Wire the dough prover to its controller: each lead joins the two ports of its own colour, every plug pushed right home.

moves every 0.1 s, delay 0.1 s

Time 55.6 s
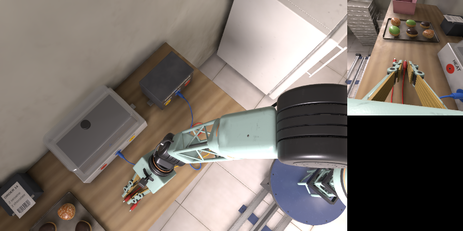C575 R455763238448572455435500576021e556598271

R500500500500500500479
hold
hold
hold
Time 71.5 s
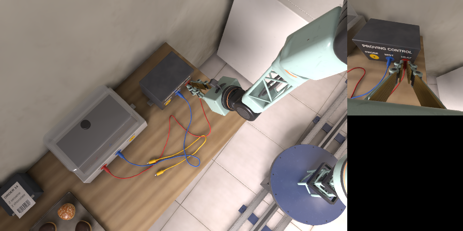C575 R519756352450573547568500573012e575578307

R491499508
hold
hold
hold
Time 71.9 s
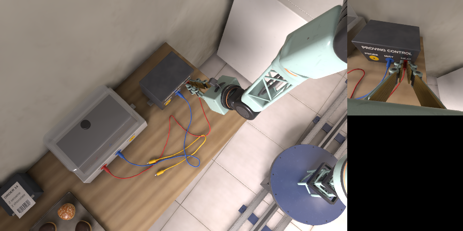C575 R518756353450573547568500573012e575578308

R497500503501500501500
R500501500500500500500
R501501499
hold
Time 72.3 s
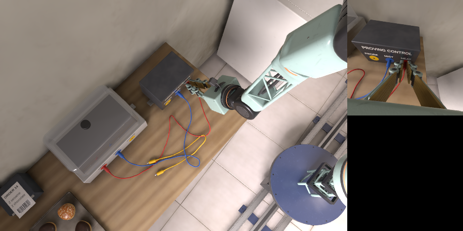C575 R518756353450573547568500573012e576578308

R501501500
R500500501500500499516
hold
hold
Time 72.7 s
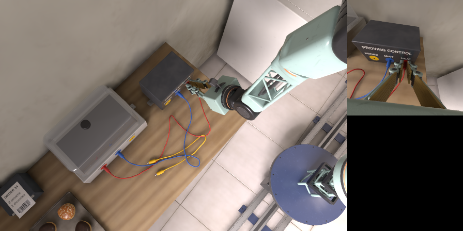C575 R518756353449572547568500573012e575578308

R500501500
R500500500
R502497498
R505493494
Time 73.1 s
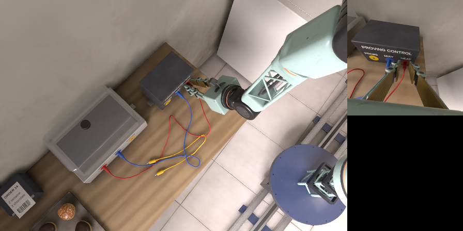C575 R519756353449572547568500573028e576577307

R507487485500499500500
R506484477500496500500
R500485466500490500500
R492490458500485499500
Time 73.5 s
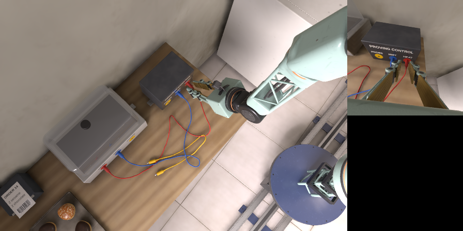C575 R521751347448572546566500575028e577573304

R486496453499482499500
R483498452499480500500
R481500453499479500500
R480501452498479500500
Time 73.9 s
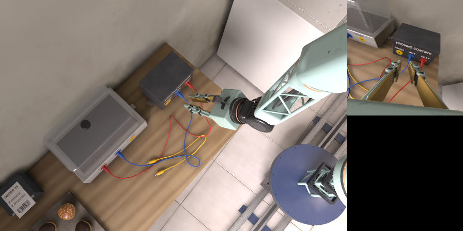C575 R517748328439573533546499589028e578569297

R480500453498479500500
R480500453498479500500
R481500452498478500500
R481500453498478500500
